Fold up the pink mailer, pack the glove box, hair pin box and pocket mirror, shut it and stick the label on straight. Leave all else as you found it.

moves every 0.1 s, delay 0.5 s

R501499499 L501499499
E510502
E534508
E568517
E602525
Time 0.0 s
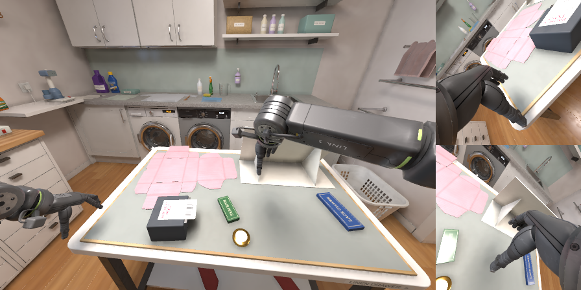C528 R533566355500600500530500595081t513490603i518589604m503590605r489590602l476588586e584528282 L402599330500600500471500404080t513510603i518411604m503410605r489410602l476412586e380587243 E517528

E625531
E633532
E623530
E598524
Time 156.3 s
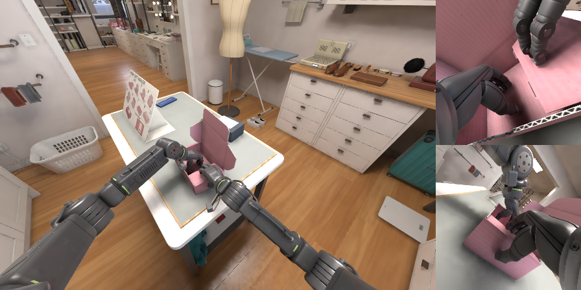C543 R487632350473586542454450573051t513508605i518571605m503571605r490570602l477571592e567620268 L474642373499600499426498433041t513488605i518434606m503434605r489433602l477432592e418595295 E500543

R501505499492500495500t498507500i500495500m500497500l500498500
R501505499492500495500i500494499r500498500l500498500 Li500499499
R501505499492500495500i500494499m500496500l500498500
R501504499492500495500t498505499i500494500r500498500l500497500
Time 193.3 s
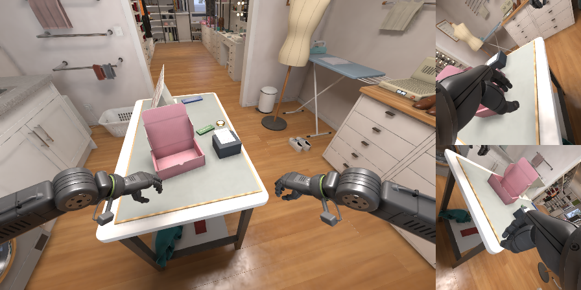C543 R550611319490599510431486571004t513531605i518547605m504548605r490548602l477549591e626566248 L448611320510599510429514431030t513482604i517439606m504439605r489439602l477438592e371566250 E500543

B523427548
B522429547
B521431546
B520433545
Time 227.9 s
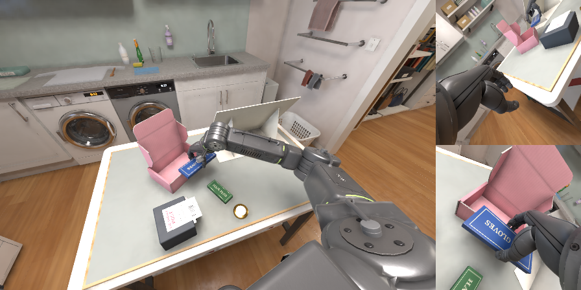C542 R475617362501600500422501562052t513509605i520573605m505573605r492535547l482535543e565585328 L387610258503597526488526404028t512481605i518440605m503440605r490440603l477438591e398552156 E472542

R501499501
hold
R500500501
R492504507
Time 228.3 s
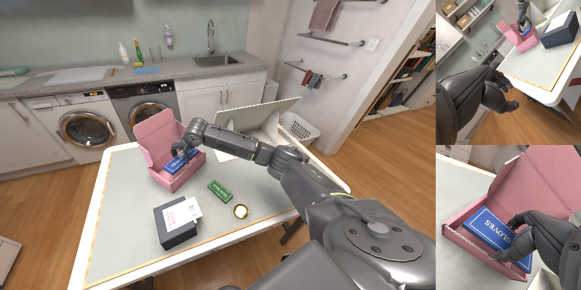C542 R461619368501600499419501558052t513509605i520573605m505573605r492535547l482535543e550585330 L387610258503597526488526404028t512481605i518440605m503440605r490440603l477438591e399552156 E472542

R481510514
R478522515
R482534512
R490543506
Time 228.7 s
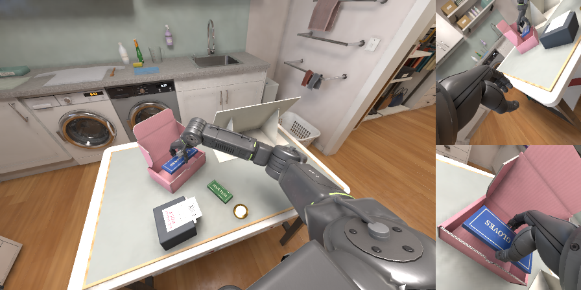C542 R461619369500600500419500558052t513509605i520573605m505573605r492535547l482535543e550585330 L387610258503597526488526404028t512481605i518440605m503440605r490440603l477438591e398552156 E472542

R496547503
R500541500
R501533500
R501520499
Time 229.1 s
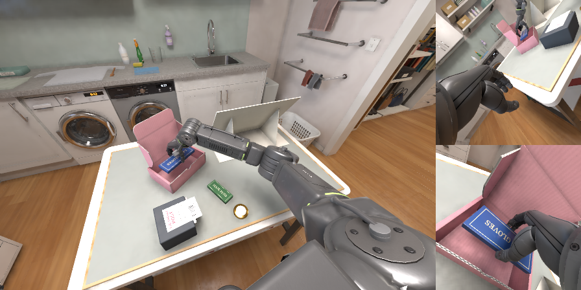C542 R455625373500600500419501558052t513509605i520573605m505573605r492535547l482535543e542587330 L387610258503597526488526404028t512481605i518440605m503440605r490440603l477438591e398552156 E472542

hold
hold
hold
hold
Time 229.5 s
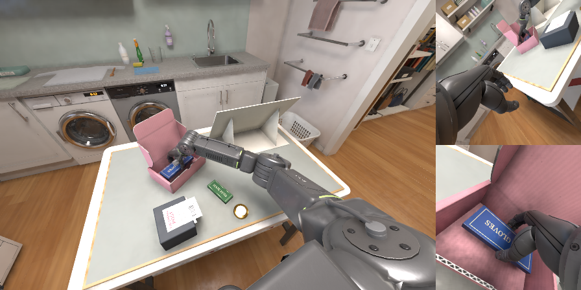C542 R453638374500600500419500558052t513509605i520573605m505573605r492535547l482535543e539591327 L387610258503597526488526404028t512481605i518440605m503440605r490440603l477438591e398552156 E472542

hold
hold
R502500500
hold
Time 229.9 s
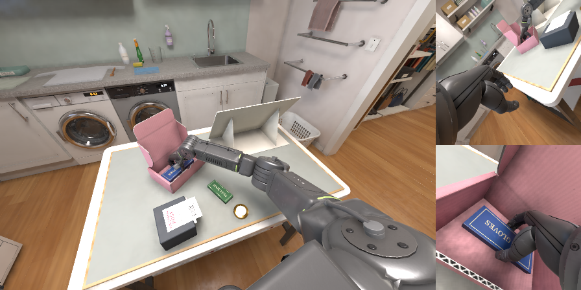C542 R453641374500600500419500558052t513509605i520573605m505573605r492535547l482535543e539592326 L387610258503597526488526404028t512481605i518440605m503440605r490440603l477438591e398552156 E472542

hold
R502499500
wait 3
Rt500514499i499494500m500493499r500501500
Rt500502500i500499500m500499500r500501500
Rt500499500i500501500m500501500r500499500
Rt500499500i500502500m500502500r500499500
Rt500499500i500502500m500502500
Rt500498500i500503500m500502500
Rt500492500i500506500m500506500r500500501l500499502
Ri500504500m500504500r500499503l500498503
Rt500495500i500501500m500502500l500498505
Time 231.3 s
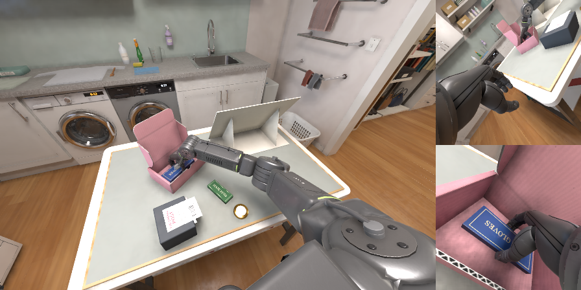C542 R454641374500600500419500559056t512506605i520575605m505575605r492535547l482535543e539592326 L387610258503597526488526404028t512481605i518440605m503440605r490440603l477438591e398552156 E472542

Rr500499505l500500503
Rl500500503
Rr500500503
Rt500501500r500500502
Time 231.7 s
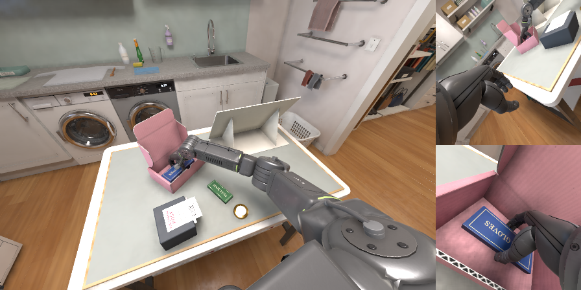C542 R454641374500600500419500558066t512501605i520580605m506579605r492535548l482535544e539592326 L387610258503597526488526404028t512481605i518440605m503440605r490440603l477438591e398552156 E472542

Rl501500501
Rr500500502
hold
R501498500
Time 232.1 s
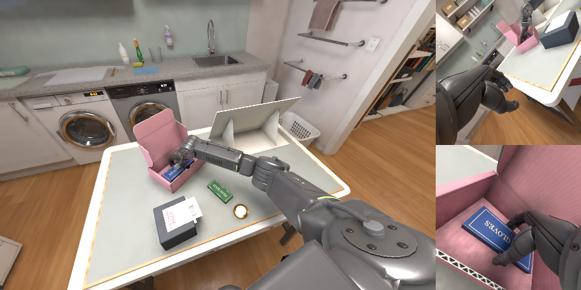C542 R454641374500600500419500558069t512498605i520580605m506580605r492534553l481533549e539592326 L387610258503597526488526404028t512481605i518440605m503440605r490440603l477438591e398552156 E472542

R501481500e503491505
R502460499e506483510
R507442495
R515436490
R528444481
R541458472499499500500
R549474466499494500500
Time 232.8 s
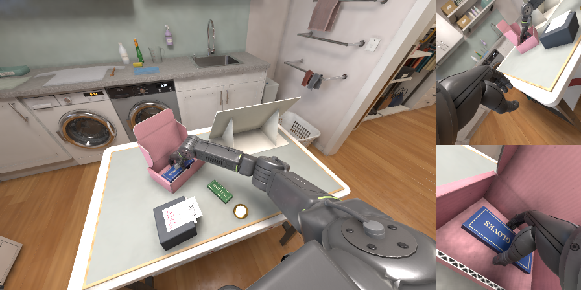C542 R454639374500600500419500559068t512499605i520580605m506580605r492533556l482533550e540590327 L387610258503597526488526404028t512481605i518440605m503440605r490440603l477438591e398552156 E472542

R552487464499487500500
R547497468499481500500
R539502474499477499500
R531506480499475499500
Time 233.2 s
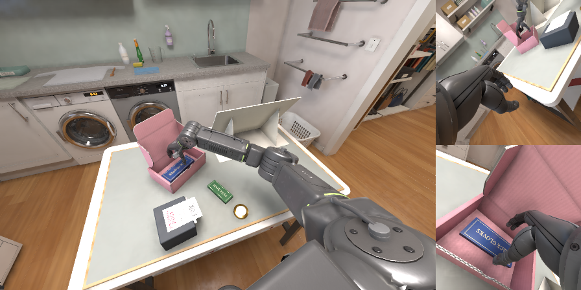C542 R459621371500600501419499559068t512499605i520580605m506580605r492534556l482533550e550585330 L387610258503597526488526404028t512481605i518440605m503440605r490440603l477438591e398552156 E472542

R525507484499474499500
R522508486499474500500
R520508487499474500500
R520509488499474500500
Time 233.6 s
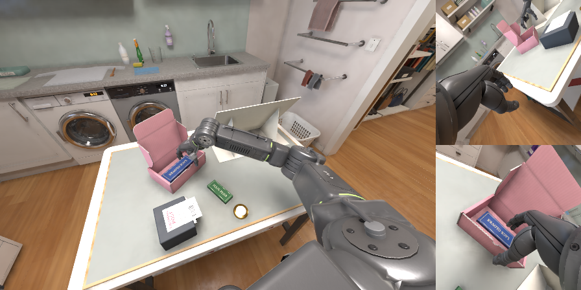C542 R473616360499600501412499547068t512499605i520580605m506580605r492534556l482533550e567584327 L387610258503597526488526404028t512481605i518440605m503440605r490440603l477438591e398552156 E472542

R519508489499475500500
R518509489499475500500
R518509489500475500500
R518509489500474500500
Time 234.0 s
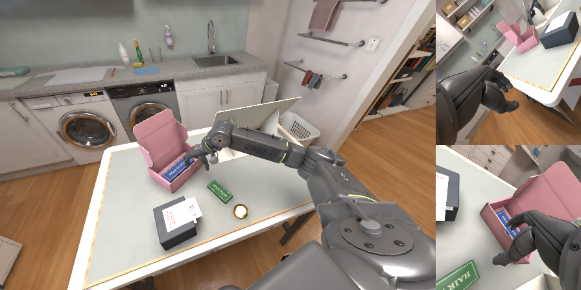C542 R481618355500600501402500521068t512499605i520580605m506580605r492534556l482533550e574582325 L387610258503597526488526404028t512481605i518440605m503440605r490440603l477438591e398552156 E472542

R518508489500474500500
R518508489499475500500
R518508489499475500500e502498500
R519508489499475500500e503493502
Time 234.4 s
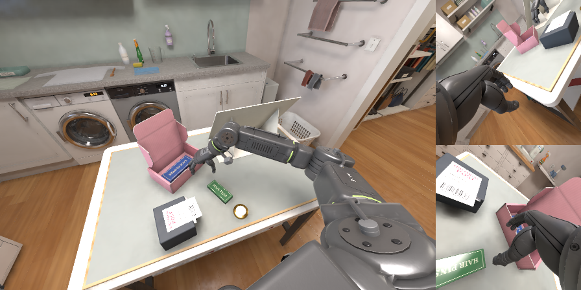C542 R487621352500600500400500494068t512499605i520580605m506580605r492534556l482533550e577582324 L387610258503597526488526404028t512481605i518440605m503440605r490440603l477438591e398552156 E472542

R519508489500474500500e503488504
R519509488500475500500e502486505
R519509489500475500500e501487505
R515507491500481500500e501491503
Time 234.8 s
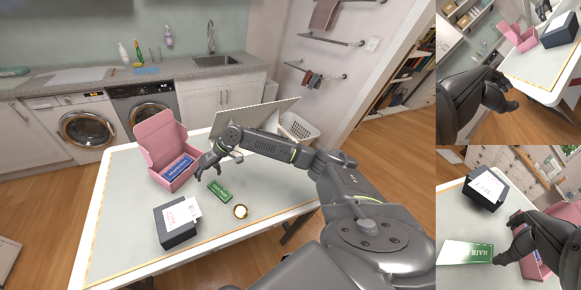C542 R492624348500600500406500466068t512499605i520580605m506580605r492534556l482533550e578582323 L387610258503597526488526404028t512481605i518440605m503440605r490440603l477438591e398552156 E472542

hold
hold
R502500499
hold
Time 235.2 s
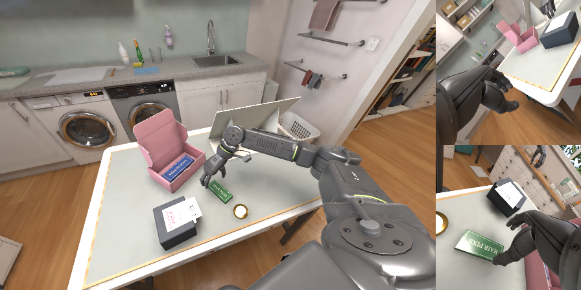C542 R498627345500600500419500441068t512499605i520580605m506580605r492534556l482533550e579578324 L387610258503597526488526404028t512481605i518440605m503440605r490440603l477438591e398552156 E472542

hold
R502510501e498500501
R503522502e497500502
R504531502
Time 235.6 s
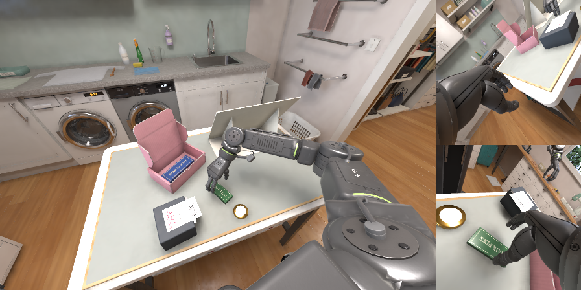C542 R501629343500600500428500431068t512499605i520580605m506580605r492533556l482533550e579577324 L387610258503597526488526404028t512481605i518440605m503440605r490440603l477438591e398552156 E472542

R503533502
R503528501
R502522500
hold
hold
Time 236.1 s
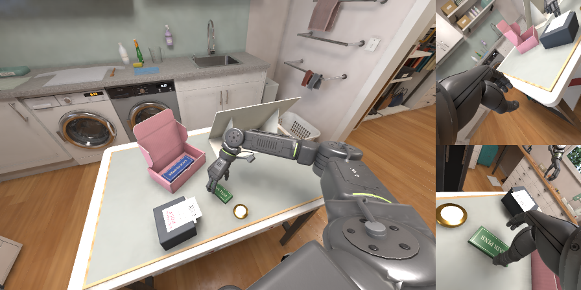C542 R501632343500600500428500431068t512499605i520580605m506580605r492534556l482533550e579577325 L387610258503597526488526404028t512481605i518440605m503440605r490440603l477438591e398552156 E472542

hold
R500500499
hold
hold
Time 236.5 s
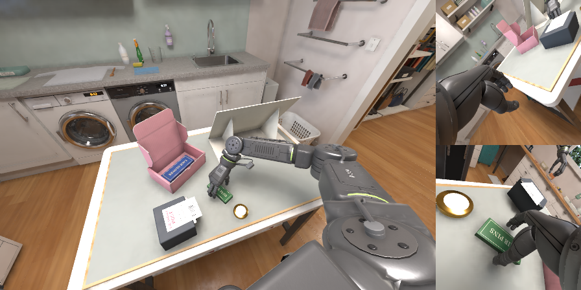C542 R502641344500600500428500431068t512499605i520580605m506580605r492534556l482533550e578579324 L387610258503597526488526404028t512481605i518440605m503440605r490440603l477438591e398552156 E472542

hold
Rt500502500i500497500m500497500
Rt500507500i500492500m500492500
Rt500511500i500488500m500488500
Rt500510500i500488500m500488500
Rt500510500i500488500m500488500
Rt500510500i500495500m500495500
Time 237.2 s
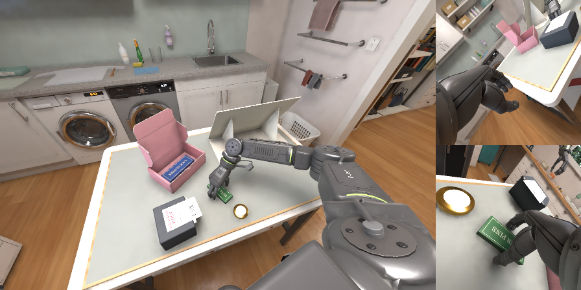C542 R502642344500600500428500431068t512499605i520580605m506580605r492533556l482533550e577580324 L387610258503597526488526404028t512481605i518440605m503440605r490440603l477438591e398552156 E472542

Rt500499500i500499500m500499500
Rt501508499i499497499m500497499r500500499
Rt501516497i499492498m499492497r500500497l500500498
Rt502522496i499490498m499490497
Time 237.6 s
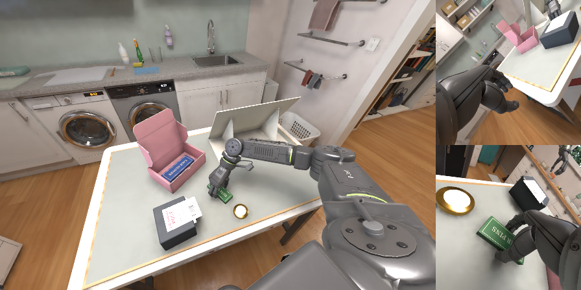C542 R502642344500600500428500431044t512510605i520566605m506567605r492533556l482533550e577580324 L387610258503597526488526404028t512481605i518440605m503440605r490440603l477438591e398552156 E472542

Rt501520496
Rt501522495i499488498m500489497r500500498l501500498
Rr500500498
Rr500500498l500500498
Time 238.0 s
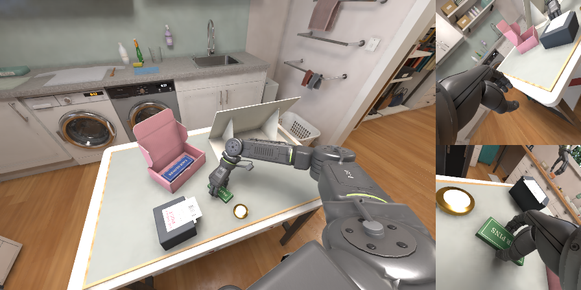C542 R502642344500600500428500431041t513511605i520564605m505565605r492534555l482533549e577580324 L387610258503597526488526404028t512481605i518440605m503440605r490440603l477438591e398552156 E472542

hold
Rr500500498l500500498
hold
R501488499
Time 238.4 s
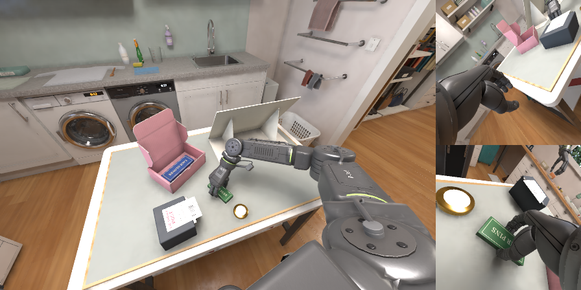C542 R502642344500600500428500431039t512512604i520564605m505564605r492533552l483533547e577580324 L387610258503597526488526404028t512481605i518440605m503440605r490440603l477438591e398552156 E472542

R501466500r500501498l500501499
R498450501500504500500
R494444504500510500500
R489453505500516500500
R486465508500521500500e503486503
R484478508499524500500r499501499l500501499e501489503
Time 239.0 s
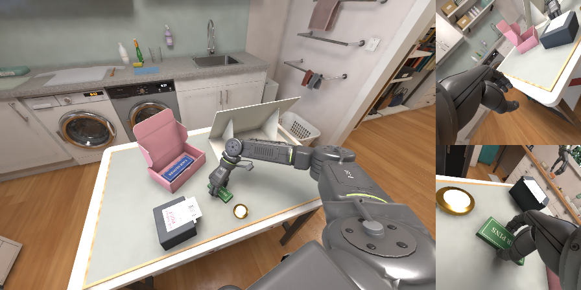C542 R502641344500600500428500431039t512512604i520564605m505564605r492533549l482533544e578579324 L387610258503597526488526404028t512481605i518440605m503440605r490440603l477438591e398552156 E472542

R483486509499525500500e500493502
R483491508500525500500
R484493508500525501500
R484495508501525501500
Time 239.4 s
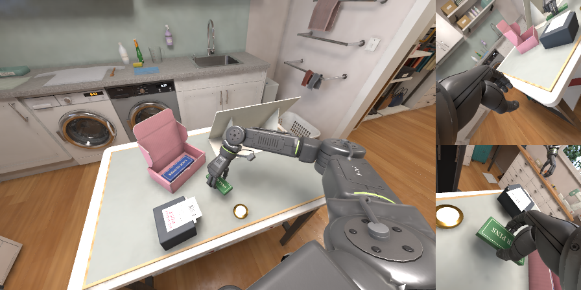C542 R500624345500600501420500439039t512512604i520564605m505564605r492534548l482534544e580573325 L387610258503597526488526404028t512481605i518440605m503440605r490440603l477438591e398552156 E472542

R484496508500525501500
R484496508501525501500
R484496508500526501500
R484496508501526500500
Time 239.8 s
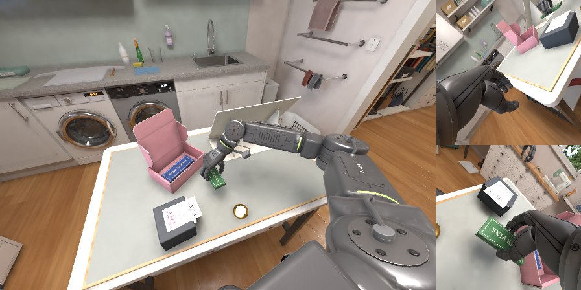C542 R494620348501600500407501463039t512512604i520564605m505564605r491535547l482535543e580571326 L387610258503597526488526404028t512481605i518440605m503440605r490440603l477438591e398552156 E472542

R484497509500526500500
R484497509501525500500
R483497509500525501500
R481497510501525501500
